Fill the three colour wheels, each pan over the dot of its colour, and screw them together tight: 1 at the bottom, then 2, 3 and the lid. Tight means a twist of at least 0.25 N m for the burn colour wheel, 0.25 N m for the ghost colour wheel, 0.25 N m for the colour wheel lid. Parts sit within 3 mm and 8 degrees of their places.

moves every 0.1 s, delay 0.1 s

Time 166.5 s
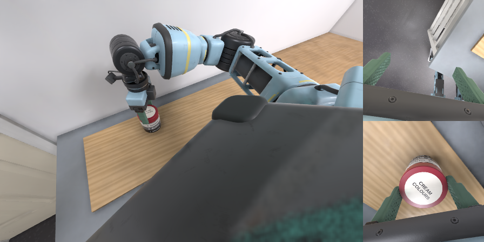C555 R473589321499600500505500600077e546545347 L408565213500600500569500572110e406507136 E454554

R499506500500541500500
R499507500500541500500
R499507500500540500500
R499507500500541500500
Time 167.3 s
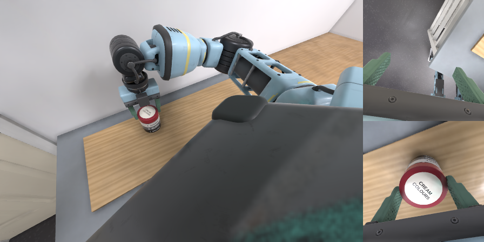C555 R473589322499600501596500528077e545547347 L408565213500600500569500572110e406507136 E454554

R499507500500540501500
R499507500500541501500
R499507500499541500500
R499507500500541500500
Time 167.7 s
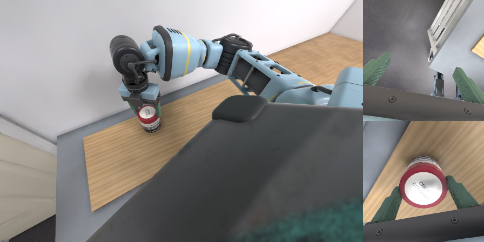C555 R473590322499600501597501476077e545548347 L408565213500600500569500572110e406507136 E454554

R499507500500541501500
R499507500500540501500
R499507500500540500500
R499507500500541500500
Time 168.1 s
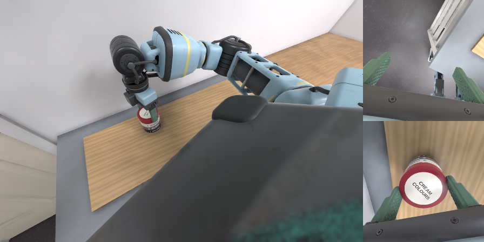C555 R473590322499600501561501421077e545550347 L408565213500600500569500572110e406507136 E454554

R499507500500541501500
R499507500500540501500
R499507500500540500500
R499507500500541500500
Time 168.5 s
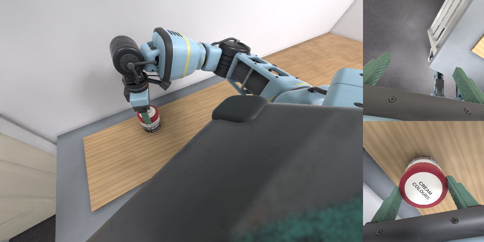C555 R473590322499600501512501401077e545551347 L408565213500600500569500572110e406507136 E454554

R499507500500541501500
R499507500500540500500
R499507500500540500500
R499507500500541500500
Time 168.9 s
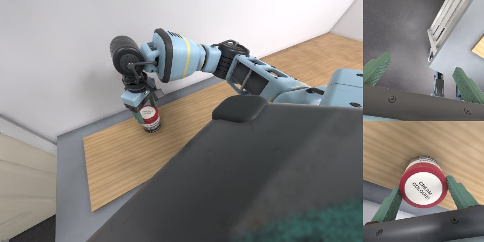C555 R473590322500600500454500411077e544552347 L408565213500600500569500572110e406507136 E454554

R499507500500541500500
R500507500500540500500
R500507500500540500500
R499507500500541500500
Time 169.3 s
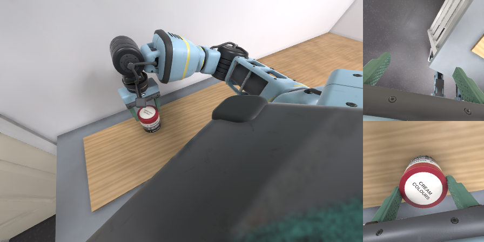C555 R473590322499600500412500453077e544554346 L408565213500600500569500572110e406507136 E454554

R499507500500541500500
R500507500500541500500
R500507500500540500500
R500507500500540500500
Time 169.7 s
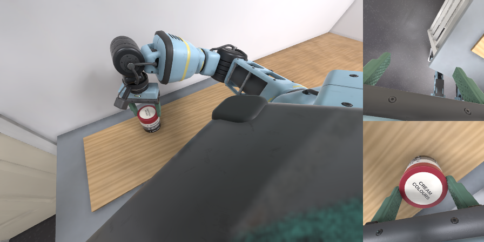C555 R473590322499600500401499511077e544555346 L408565213500600500569500572110e406507136 E454554

R500507500500541500500
R499507500500538499500
R499507500500529499500
R500508500500519500511
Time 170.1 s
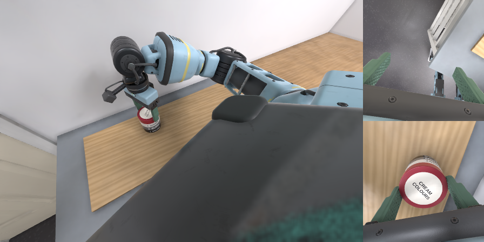C555 R473590322499600500423499564077e543557346 L408565213500600500569500572110e406507136 E454554

R500507500500510500500
hold
R500497500
R500495500500496500500
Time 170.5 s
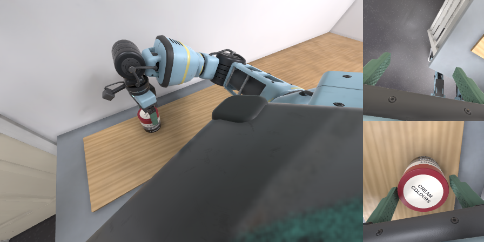C555 R473592321500600500436500577088e544558345 L409565213500600500569500572110e406507136 E454554

R500494500500482500500
R500495500500468500500
R500498500500462500500
R500499500500461500500
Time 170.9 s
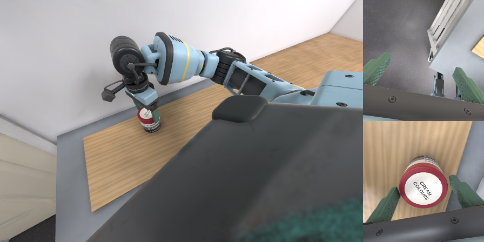C555 R473590321499600500419499558088e544557345 L408565213500600500569500572110e406507136 E454554

R500500500500462500500
R500500500500470500500
R500500500500480500480
R500500500500490500500
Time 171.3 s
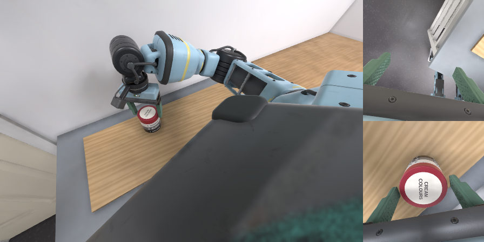C555 R473590321499600500400499508088e544556346 L408565213500600500569500572110e406507136 E454554

hold
hold
R500503500500500500500
R500505500
R500508500
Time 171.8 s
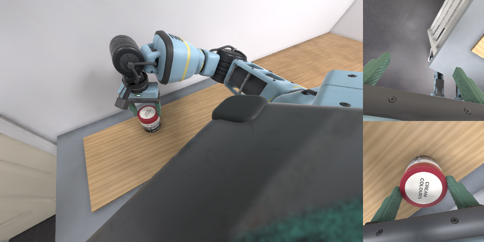C555 R473590321499600501400499499077e544556346 L408565213500600500569500572110e406507136 E454554

hold
R500508500500501499500
R500508500500508499500
R500508500500517500500
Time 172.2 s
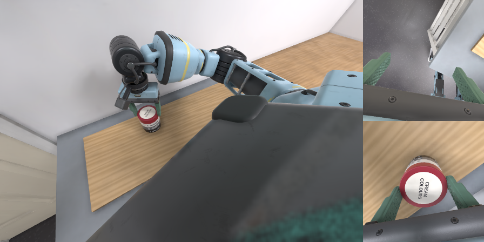C555 R473590322499600501400499501077e544556346 L408565213500600500569500572110e406507136 E454554

R500508500500522500500
R500508500500523500500
R500508500499523500500
R500507500499523500500
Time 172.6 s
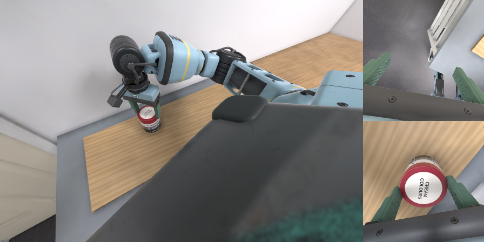C555 R473590322499600501405499532077e544557346 L408565213500600500569500572110e406507136 E454554

R500507500500523499500
R500508500500523499500
R500508500500518500500
R500508500500512500500
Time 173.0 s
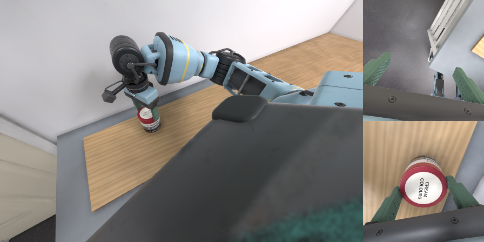C555 R473590322499600501421499561077e543558345 L408565213500600500569500572110e406507136 E454554

hold
hold
R500501500500501500500
R500502500500501500519e501495501
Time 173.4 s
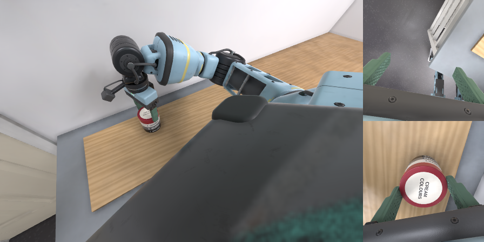C555 R473590322499600501423499564077e543558345 L408565213500600500569500572110e406507136 E454554

Re501496501
hold
hold
hold
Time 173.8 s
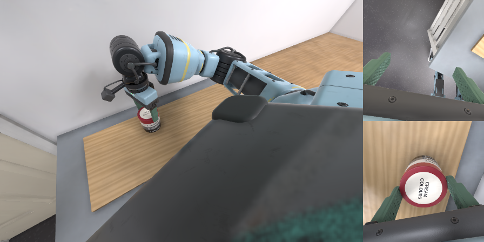C555 R473590321499600501423499564080e544557345 L408565213500600500569500572110e406507136 E454554

hold
hold
hold
R500487500e500483503
R500473500e499468505
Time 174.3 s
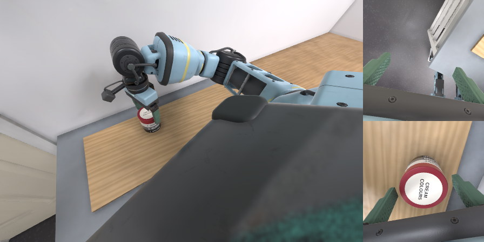C555 R473590321500600500424499564096e544557345 L408565213500600500569500572110e406507136 E454554

R500461501e499456505
R502457499e501451503
R511466493e510457502
R523481485e519471502
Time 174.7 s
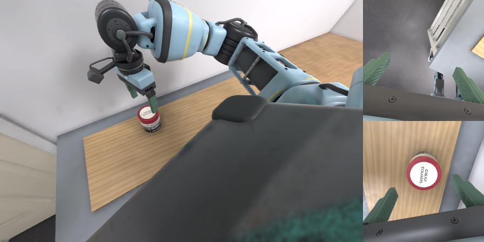C555 R474573321499600501424499565096e544540347 L408565213500600500569500572110e406507136 E454554

R537493476499500499500e528476502
R546498470e533482501 Le501498500
R541500473e527493501
R530500480e519499501
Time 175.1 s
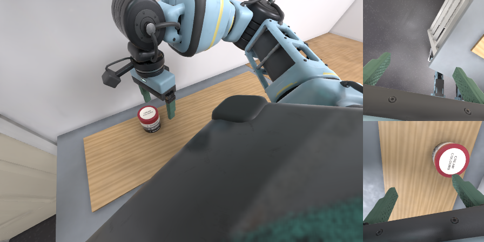C555 R491570310500600501424500564096e555528348 L408566213500600500569500572110e406506136 E454554

R515500490
R505500497
hold
R500500500499500500500
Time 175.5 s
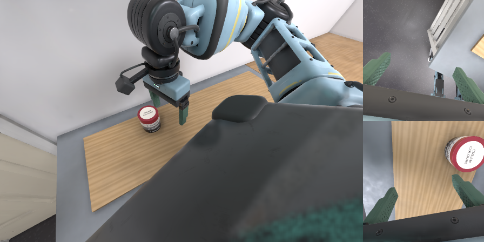C555 R497571306500600500424500565096e560528348 L408566213500600500569500572110e406506136 E454554

hold
hold
hold
hold
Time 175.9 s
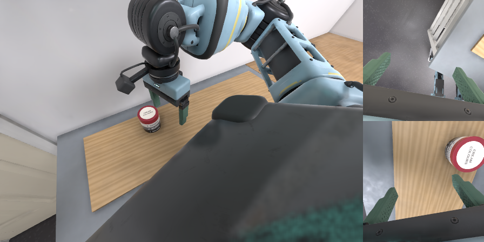C555 R497571306500600500424500565096e560528348 L408566213500600500569500572110e406506136 E454554

hold
hold
hold
hold
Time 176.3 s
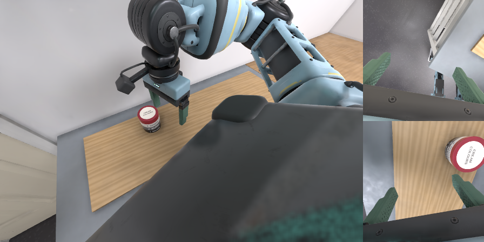C555 R497571306500600499424500565096e560529348 L408566213500600500569500572110e406506136 E454554

hold
hold
hold
hold
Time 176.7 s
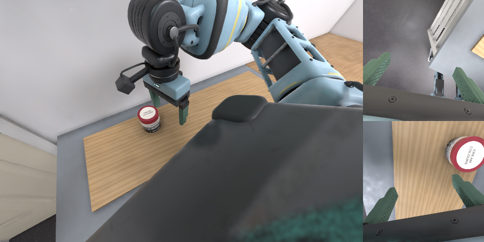C555 R497571306500600499424500565096e560529348 L408566213500600500569500572110e406506136 E454554

done
